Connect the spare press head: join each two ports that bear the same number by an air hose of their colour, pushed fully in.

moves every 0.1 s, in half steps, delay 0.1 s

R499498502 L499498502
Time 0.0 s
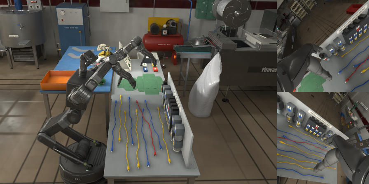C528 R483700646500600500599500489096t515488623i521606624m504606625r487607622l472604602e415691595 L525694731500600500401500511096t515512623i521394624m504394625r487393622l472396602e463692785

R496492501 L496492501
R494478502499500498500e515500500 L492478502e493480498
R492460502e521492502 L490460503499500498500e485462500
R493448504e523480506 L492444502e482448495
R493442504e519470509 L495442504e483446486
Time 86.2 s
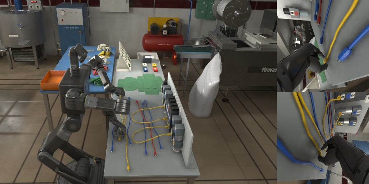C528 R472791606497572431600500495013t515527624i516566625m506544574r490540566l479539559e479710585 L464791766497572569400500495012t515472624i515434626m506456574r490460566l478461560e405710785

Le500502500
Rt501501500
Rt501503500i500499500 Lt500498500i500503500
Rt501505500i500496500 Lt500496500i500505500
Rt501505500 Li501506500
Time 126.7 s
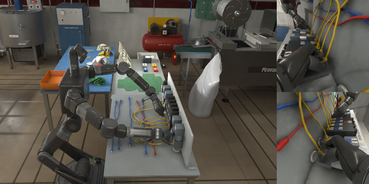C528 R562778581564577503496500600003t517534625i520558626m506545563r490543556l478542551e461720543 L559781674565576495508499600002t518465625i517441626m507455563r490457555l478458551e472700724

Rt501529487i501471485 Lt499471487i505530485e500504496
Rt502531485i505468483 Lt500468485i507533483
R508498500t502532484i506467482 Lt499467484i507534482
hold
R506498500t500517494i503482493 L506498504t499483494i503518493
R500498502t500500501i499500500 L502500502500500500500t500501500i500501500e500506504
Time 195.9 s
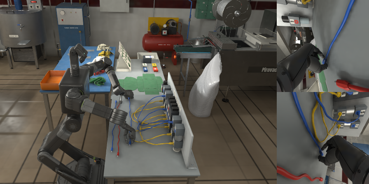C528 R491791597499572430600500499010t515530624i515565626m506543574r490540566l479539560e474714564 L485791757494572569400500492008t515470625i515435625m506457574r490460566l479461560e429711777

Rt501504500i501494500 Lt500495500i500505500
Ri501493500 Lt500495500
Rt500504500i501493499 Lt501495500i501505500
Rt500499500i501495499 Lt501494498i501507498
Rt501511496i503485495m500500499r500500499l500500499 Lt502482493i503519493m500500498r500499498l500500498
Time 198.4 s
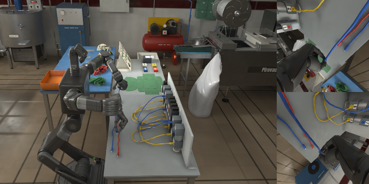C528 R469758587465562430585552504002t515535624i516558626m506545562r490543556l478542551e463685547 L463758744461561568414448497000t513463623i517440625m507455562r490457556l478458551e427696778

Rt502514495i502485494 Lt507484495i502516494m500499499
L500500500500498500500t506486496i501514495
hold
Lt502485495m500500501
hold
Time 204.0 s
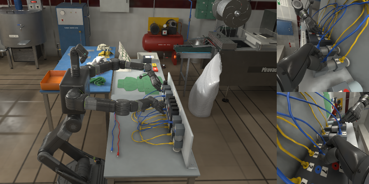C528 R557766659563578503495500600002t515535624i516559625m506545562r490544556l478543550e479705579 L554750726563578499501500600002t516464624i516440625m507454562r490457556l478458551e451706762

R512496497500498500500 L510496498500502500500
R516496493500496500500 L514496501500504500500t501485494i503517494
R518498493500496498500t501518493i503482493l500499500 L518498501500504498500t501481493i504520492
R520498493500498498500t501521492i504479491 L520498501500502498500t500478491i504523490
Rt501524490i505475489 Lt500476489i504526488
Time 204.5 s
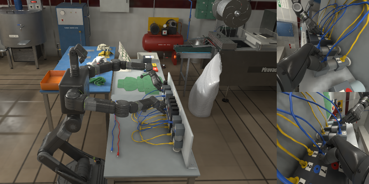C528 R559766660563578505492500600002t517535624i516559625m506545562r490544556l478542551e479710581 L557750726563578497504500600001t517463624i519440625m507454563r490457556l478458551e455707758

Rt501527488i505472487 Lt501473488i503529486
R508498494t501530486i504470485l501500500 Lt501470486i502532484
Rt502531485i506469484
Ri506468484 Li506531484
R506498494t500516494i502483493 L506498500t500484494i502517494
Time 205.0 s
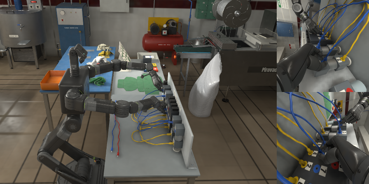C528 R559766660563578505492500600001t517536623i516559625m506545562r490544556l478542551e479711582 L557750726563578497504500600001t517463624i517440625m507454563r490457556l478458551e455707757

R502496496t500499500i500499500l499500500 L500498500t500499500i499500500e498492504
R500496496500500500500i500501500 L498496500t500501500i500499500
R500496496t500498500i500501500 L498496500500500500500t500502500i500499500
Rt500498500i500501500 Li500499499
Rt500497500i500502500l501500500 Lt500502500i500498500
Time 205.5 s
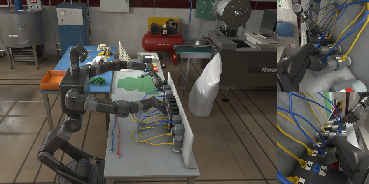C528 R560766659562578505492500600005t517533624i516561626m506545562r490544556l477542551e479710581 L557750726562578497505500600004t517466624i516438625m507454563r490457556l478458551e455706758

Ri500502499 Lt500502500
Rt500499500 L496496498i500499500
Lt499503500m500501504r500501502l500501501
Rt499500500m500500502r500499502l500500501 Lt499503500m500502507r500502506l501502505
R496498500t499499501m500499507r500497504l501498505 Lm500502507r500502504l500501504
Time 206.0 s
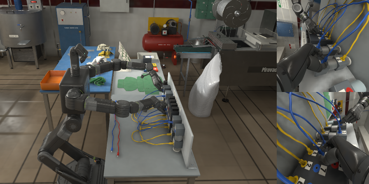C528 R560766659563578505492500600008t517531624i516563625m506545562r490544556l477542551e479710581 L557750727563578497504500600008t516468624i516436625m507455564r490457557l478459551e454706759

Rt498499501m500499505r501496505l501498504 Li499500500m500500503r500503504l501501506
Rt499499501m500499508r500498506l501498506 L496496498t499501500m499500502r500502504
Rt499499500i499500500m500501504r500500504l500500503 Lm499500502l501501504
Rm500501504r500501503l500500503 Ll500500502
R494496498m500500502r500500502 L494498498m500500502r500500502
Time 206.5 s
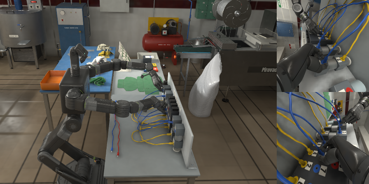C528 R559766659562578505492500600010t515530624i515564625m507544571r490541564l478540557e479709581 L557750727563578497504500600009t515470624i515435625m506457571r490461564l479461559e454706759

R480500497500504498500m500500502r500500502l501499502e500478490 L480504495500494498500m500500502l500500501
R466504496500506494500t500501500i500499500m500499502e499458482 L466508494500490496500t500499500i500502500m500500503r500499502
R462504498500508494500t500504499i500497499l501500501 L462508494500488494500t500496499i501504499r500499501
R470502499502506496500t500501500i500499500 L472504495500490494500t500499500i500502500
R482502497t500504499i500497499 L484502495500494496500t500496499i500504499
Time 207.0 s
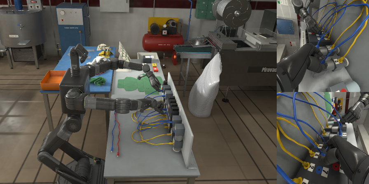C528 R553767660565576502496500600006t515532624i515562625m507543574r490541566l479539559e478700579 L551752726565576502497500600006t515468624i516438625m506457574r490460566l478461560e446706766

R492502496t501509498i502492498m500500498r500500498l500500498 Lt501491498i501509498m500500498r500500498l501500498
Rt501516495i502485495m500500497r500500497 Lt500499500i500501500m500499500r500499500l501500500
Rt499498501i499503501m499500501r500500501l500500501 Lt500495499i501504499m500500498r500500498l500500498
Rt499496502 Lt499502502i500499502m500500502r500500501l500500501
Rt500500501i500501500m500500502r500500501l500500501 Lt499500501i500501501m500500501
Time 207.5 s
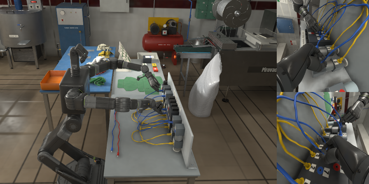C528 R553767659565576503496500600000t516537623i516558624m506543573r490540565l479539559e478700578 L550752726566575502496500600000t516464623i516443624m506457573r490460565l479461558e446706767

Rt501509497i502491497m500500497r500500497l500500498 Lt500499501i500501501
Rt502516494i503484495r500500497l501500497 Lt500496500i500505500
Rt499502501i499502502m500500501r500500501l500500501 Lt500496500
Rt499500500i499504501 Lt500496500i501505500
Rt500508498i500497499m500501500r500500501l500500501 Lt500495500i501507499
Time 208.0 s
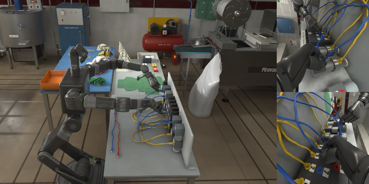C528 R553767659565576503496500600000t515538624i516558625m506543573r490540565l478539559e478699578 L550752726566575502496500600000t515463625i516444626m506457574r490460566l479461560e446706767

R498498498500500498500t501516494i502487495m500500497r500500497l501500497 Lt500494500
Rt501516494i502486495l501501497 Lt500492499i500503499
R498498500m500500497r500500497 Lt500491497i501509497
Rm500500497r500500497l501501498 Lt501485494i503516494m500500497r500500498l500500498
Rm500500497l500500498 Lt502478491i504522491r500500497
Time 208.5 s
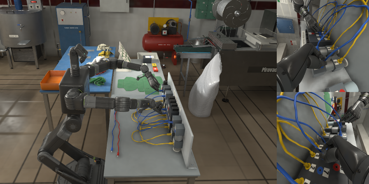C528 R553767659566575503496500600000t515539624i516557624m506544569r490540562l479540556e478699579 L550752726566575502496500600000t515463626i516447626m506456574r490460565l479461559e446706767

Rm500500497r500500497l500500498 Lm500500497l501500497
Rm500500497r500501497l500500498 Lm500500497r500500497
Rm500500497l500501498 Li503521491m500500497r500500497l501499497
Rm500500497r500501498l500501498 L500498498m500500497
R502494498r500501498l500501498 L504494498502500500500m500500497r500500497l500500498
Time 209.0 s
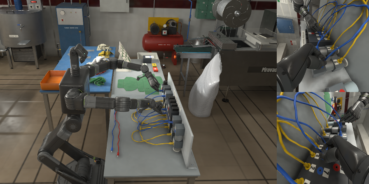C528 R553767659566575503496500600000t515540624i516557624m507544565r490541558l478541553e478699579 L550752726566575502496500600000t516460625i518447626m506456568r490460561l479460555e446706767

R508492498498498500500m500501498 L508490496504502500500m500500497l500500498
R518492497496496498500r499501499l500501499 L516488499506504498500m500500497r500499497l500500498
R528494493494494498500r499501499 L526490499506506496500m500500497l500499498
R535494490494494498500t501512496i502490497 L532492499506506496500l500499498
R541496488494496498500t500506498i501495499m500500501r500500501l501500501 L536494498506506496500t500486495i501515494m500499499r499499499
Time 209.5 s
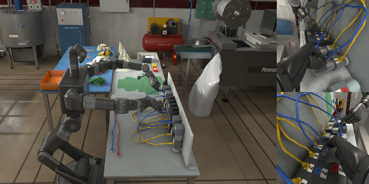C528 R554766660565576503492504600000t516540623i516557624m507545563r490543556l478542551e479705580 L551750726566575503500496600000t516460625i519447626m506456564r490459557l479459552e449706764

R539498490t500505499i500497500m500500503r500500502l501499502 L536496496t499491497i499510496m500499501r499499500l500499500
R536502492m500499504r500499503l501498503 Lm500500503r500499502l500500502
R532502491500502496500r500499503 Lr500500503
R518510497i501494498m500499502l500499502 Lm500501503l501501503
Rm500500502r500500502 Lt501489497i502510497m500500502
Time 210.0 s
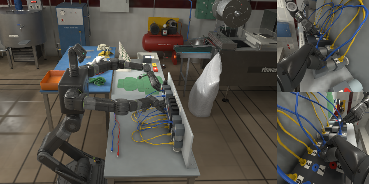C528 R558765659567574502491505599000t516543623i516557625m507544567r490541560l479540554e479707581 L553751726565576503503494600000t515461625i517448626m506456567r490459560l478459554e451706762

Rt500503499 Lr500500501
L528492501500498496500
Ri500496499
Lt499487496i500511496
R502508496502502502500 L522496501498496496500t499485495i500512495m500500499r500500499l500500499
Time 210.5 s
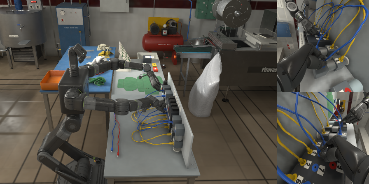C528 R558765659567574502491505599000t516543623i516557624m507544569r490541561l478540555e479707581 L553751726565576503503494600000t517462625i518449626m506456568r490459561l479460555e451706762

R490508498506506502500 L512496501492492496500
R482510499508508502500 L504496500490488498500t501483494i502514494m500500498r500499498l500500498
R478510501508508504500e498464494 L500496500490490498500t501485495i502513495e483496515
R480510501506506504500t501501500i500497499m500500501l501500501e500474500 L498496498494494498500t501488496i502511496
Rt502494501i500502500m500500502r500500502l501500502 Lt500498498i500501499m500500503r500500502l500500502
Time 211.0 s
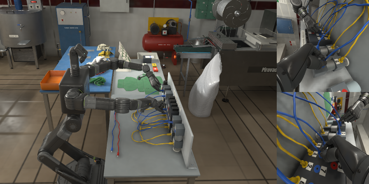C528 R556766659566575502497500600000t513543623i516557624m507544569r490541561l478540555e479701579 L552751726565576502496500600000t515461625i516448626m506456566r490458559l479460553e448705765

R490506500t502486502i499508501m500500505l501499504 L502494498498498500500t500509500i499490500m500500506r500503504l500501504
Rt503485501i499511501r500500502l500499504 L502494498t500512500i498486500m500501507r500503504l500501503
Rt502486501i499508501r500500502 Lt500512500i498484500m500500505r500502504
Rt501494500m499500501r500500502 Lt500507500r500500502l500500502
Rt500498500 Lt500502500i500497500r500500502
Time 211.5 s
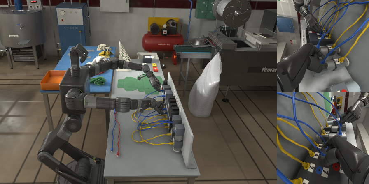C528 R555767660565576502497499600013t515527624i515566625m507544574r490541564l478539559e479700579 L553751726565576502495501600012t515472625i515434625m506457573r490461564l478461556e448705765

Rr500499501
Rr500499501 Lr500499502l501500502
L498496498
R498496498
hold
R502496498
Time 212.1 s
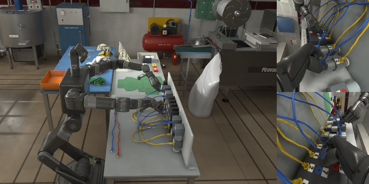C528 R555766660565576502497499600014t515526624i515566626m506544574r490540566l478539560e479700579 L552751726565576502495501600014t515473625i516433626m506456574r490460566l479461560e447705765

R508498498
R512498499 L498500498
R514496499 L498500498
R512496499
R506496500
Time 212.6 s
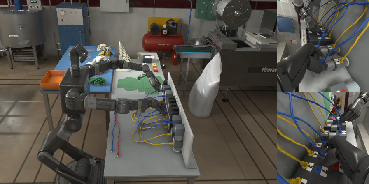C528 R558766660565576502497499600014t515526624i515566626m506544574r490540566l478539560e479704580 L552751726565576502495501600014t515473625i516433626m506456574r490460566l479461560e447705765

R502496500
R498498498498498500500
hold
hold
hold
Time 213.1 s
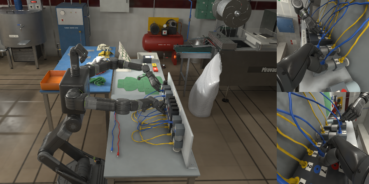C528 R559766660565576502496500600014t515526624i515566626m506544574r490540566l478539560e479705581 L552751726565576502495501600014t515473625i516433626m506456574r490460566l479461560e447705765

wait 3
R500496498
hold
R498498498
hold
hold
R482502497t500501500i500498500
R468508497500502498500t500505499i500494498m500500499l501500499
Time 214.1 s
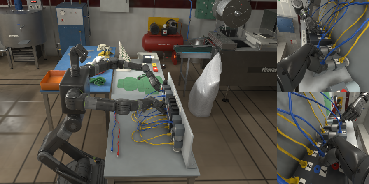C528 R558766660565576502496500600014t515527624i515566626m506544574r490540566l478539560e479705580 L552751726565576502495501600014t515473625i516433626m506456574r490460566l479461560e447705765

R466510496t500502500i500497500m500500501l501500500
R476506497502500498500i500498500m500500501e500476500
R486502497t500506499i501494499m500500499r500500499l500500499e500490500
Rt500500501i500499500m501500500r500500501l499500500e500500500
Rt501505499i501494499m500500499r500500499l500500499
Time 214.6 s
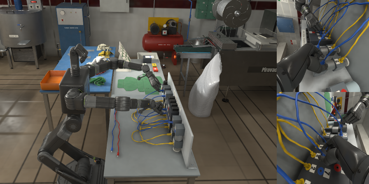C528 R553768660566575503497499600006t515531624i516560625m506544573r490540565l479539559e479699580 L552751726565576502495501600014t515473625i516433626m506456574r490460566l479461560e447706765

Rt500499501i500501501m500500501r500500501l500500501
Rt500504500i500497500
Ri500498501
Rt500504500i500496500
Rt499504500i500496500
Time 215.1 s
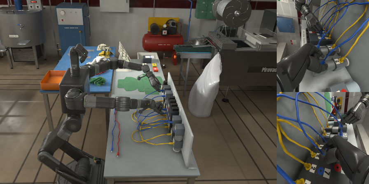C528 R553768660566575502497500600001t515534624i516557626m506544574r490540566l478539560e479699579 L552751726565576502495501600014t515473625i516433626m506456574r490460566l479461560e447705765

Rt500504500i501495500
Rt500504500i501495500
Rt500505500i501494499
Rt500506500i501493498
Rt500507499i500497499
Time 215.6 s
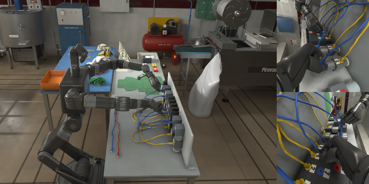C528 R553768660566575503497500600000t515538625i516555626m506544574r490540566l478539560e479699579 L552751726565576502495501600014t515473625i516433626m506456574r490460566l479461560e447705765

Rt500506498i501491498
Rt501513495i502484495m500500497r500500497l501500498
Rt502519493i504478492
Rt502520492i504478491m500500497r500500497l501500497
Rm500500497r500500497l501500497
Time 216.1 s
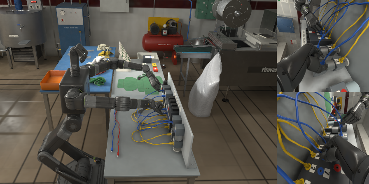C528 R553768660566575502497500600000t515538625i516552626m506544571r490540563l479539558e479699579 L552751726565576502495501600014t515473625i516433626m506456574r490460566l479461560e447705765

Rm500500497r500500497
R498498498m500500497r500500497l501500498
R502494498m500500497r500500497l500500498
R506490496498498500500m500500497l500500498
R512488495496496498500t501519493i503482493m500500497r500501497l500500498
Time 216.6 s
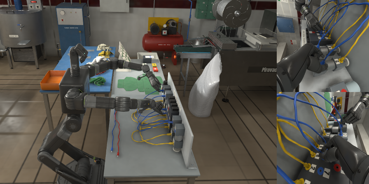C528 R554768660566575502496500600000t516538625i517552626m506544567r490540559l479539554e479700579 L552751726565576502495501600014t515473625i516433626m506456574r490460566l479461560e447705765

R520488493494494498500t500515495i502486495m500500497l500501498
R530488491492492496500t499510497i501491497m500501499r499502499l500501499
R536490492492494496500t499511497i501491497m500500501r499501501l500501501
R535492490496496496500t500513496i502490496m500500503
R528492491t500514496i502489496m500500502
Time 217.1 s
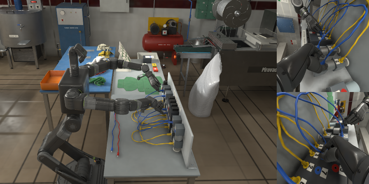C528 R555767660565576502490506599000t516537625i517551626m506544566r490542559l479540553e479705581 L551750726565576502495501600014t515473625i516433626m506456574r490460566l479461560e447706765

Rt500515495i502488495 L504500496
Rt499516495i501486495m500500499
Rt499517494i501485494l500501499
Ri501483494m500500498r500501499
Rt500519493i502483493r500501498
R522494491502506496500t500520492i502481492m500501498l500500499 L502500498
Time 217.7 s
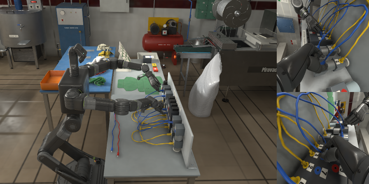C528 R556767660566575503490505599000t518537625i520551626m506544565r490542558l478541553e479706580 L551750726565576502495501600014t515473625i516433626m506456574r490460566l479461560e448705765

R508500494506510498500t498522492i499481492l500500499 L498498498
R500500496510510498500t498523492r500501499 L496496498
R496500498510510498500i503480491m500500499r500501499l501501499e500476498
R496498498t501522492i504481492
Rt500516495i502486495 L498498500
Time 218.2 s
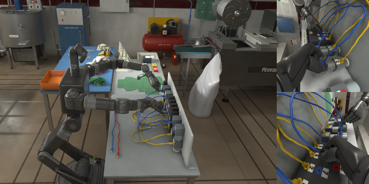C528 R555767660566575502496500600000t516538625i517551626m506545564r490543557l478541552e479702579 L551750726565576502496501600014t515473625i516433626m506456574r490460566l479461560e447705766

R498498498t500512496i502490496m500499502r500499501l500499501 L496496500
Rm500499503r500498503l500499502
R498496498502500500500t500510497i502491497m500499504 Lt500499500i500502500
Rt499501498i500499499m500500505r500499504l500500503 L498496498
Rt499492499i498509499m500500506r500500504l501498505
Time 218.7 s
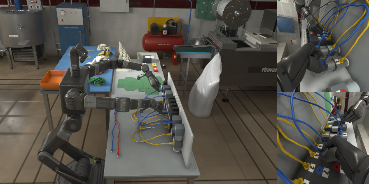C528 R555767660566575502497499600000t516539625i517553626m506544567r490541559l478541553e479701579 L551750726565576502495501600013t515473625i516433626m506456574r490460566l479461560e447705766

Rt499490499i498512499m500500506r500499503l500499504
Rt500489500i498513499m500500502r500500502
Rt500494500i499508500m500500502r500500502l500500502
Ri500503500m500500502r500500502l501499502
R498498498m500500502r500500502
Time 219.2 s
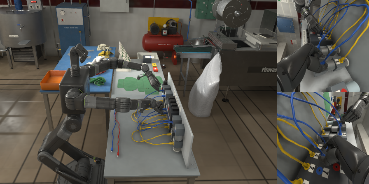C528 R555767660566575503497499600013t515528624i515566625m506544572r490541563l478540558e479701579 L551750726565576502495501600012t515472625i516434626m506456574r490460566l479461560e446705766

hold
Ri500499500r500499501 L498496498
R496496498r500499501
hold
R490484496498500500500 L490486498500498500500
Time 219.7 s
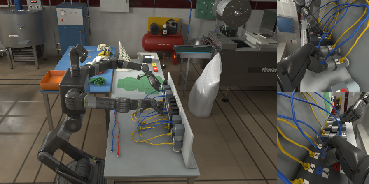C528 R555767660566575503497499600013t515527624i515566625m506544574r490540566l479539559e479701579 L551750726565576502495501600012t515472625i516434626m506456574r490460566l479461560e446705766

R476468493496500500500e494448496 L474470497500496498500
R465454486494504500500e490422494 L462458498502490498500
R455452478494508500500e485426483 L454460500502484500500
R453458472496514500500e485456467 L454466500500482500500
R453460468496518500500e484490445 L452470500500480500500
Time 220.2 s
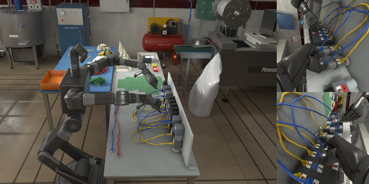C528 R547758656566575496502503600013t515527624i515566625m506544574r490540566l479539559e476687575 L543743727565575509486500599012t515472625i516434626m506456574r490460566l479461560e438699772

R448456458498526500500 L450472502502472500500
R440458445498534500500 L442482503502464500500
R441460441498540498500 L440488503500462500500
R442464443498542496500 L442490503500462500500
R446470446500542498500 L446496506502460500500
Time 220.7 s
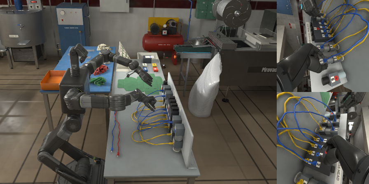C528 R534749644563574479527505596013t515527624i515566625m506544574r490540566l479539559e472687562 L530738728561575526462500592012t515472625i516434626m506456574r490460566l479461560e428693777

R448476446500542498500 L448498506502460500500e473496511
R447482440498544500500e489482487 L448502506502458500500
R445486439496542502500e489478487 L446504506502458502500
R443490437496542504500e490478494 L444506505504460504500
R441498437496542508500 L442512507506460506500
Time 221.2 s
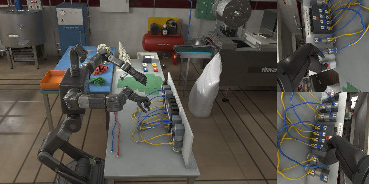C528 R519744627551574455562505578013t515527624i515566625m506544574r490540566l479539559e468683555 L515740731546575548430497571012t515472625i516434626m506456574r490460566l479461560e422692780

R439502435494540510500 L440514507506462508500
R437508431491540512500 L438520507508462510500
R435516431491540514500 L436524505507464514500
R433522431491540516500 L434528507507464516500
R433530429491538520500e492498490 L434534509507466518500
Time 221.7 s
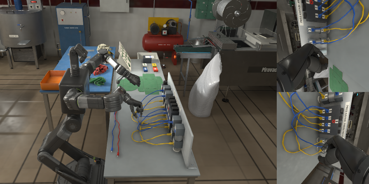C528 R504746612528574439582514555013t515527624i515566625m506544574r490540566l479539559e466682553 L500745734523575562413488548012t515472625i516434626m506456574r490460566l479461560e423692779

R433536429489536522500e492494490 L434536509509466520500
R431544429489534524500e493502488 L432540509509468522500
R429548429489534524500e493516480 L432544509509470524500
R429556429491534524500e491528474 L432552509509470524500
R431560431491532522500e491536474 L430558509509468522500e531510487
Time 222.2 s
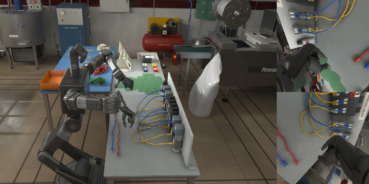C528 R486756594495571430591533526013t515527624i515566625m506544574r490540566l479539559e464683549 L482755737491571569407469521012t515472625i516434626m506456574r490460566l479461560e429693777

R435570433491530516500e493542476 L431570511507468518500e529516487
R441576439491528512500 L435578511507470512500
R456574458496520504500 L452576508506480506500
R475558477498512498500 L474560503502490498500
R488536489e500534496 L490536502500496496500
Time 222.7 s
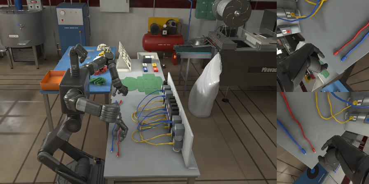C528 R471775580472565430591542503013t515527624i515566625m506544574r490540566l479539559e462696543 L466774739468565569409458497012t515472625i516434626m506456574r490460566l479461560e436700774

R496514498500502496500e500518498
R500500500500500498500e498508496
Re500502500 L498498498
hold
B497500500
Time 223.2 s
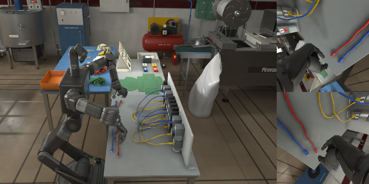C528 R471777579472566430591541502013t515527624i515566625m506544574r490540566l479539559e462698542 L466776739468566568409459496012t515472625i516434626m506456574r490460566l479461560e436701774

B486500500
B474500500
B470500500
B477500500
hold
